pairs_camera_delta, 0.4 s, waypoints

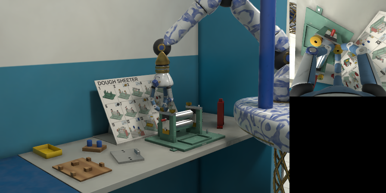R 75 48 1381, 2 99 16, -63 -11 77, 18, tips 0 -17 145, 16 8 145, -13 8 145. Base. Camera 407, -3 -99 -15

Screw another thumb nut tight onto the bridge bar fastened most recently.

position x=-1 y=-1 z=+0 rotation rx=+0.8 ry=+26.6 rz=+4.0 grip=+2 thumb thumb_x=+0 thumb_y=+29 thumb_z=-18 index index_x=-35 index_y=-19 index_z=-28 middle middle_x=+32 middle_y=-18 middle_z=-27 | base forward=+0 left=+0 turn_left=+0.0
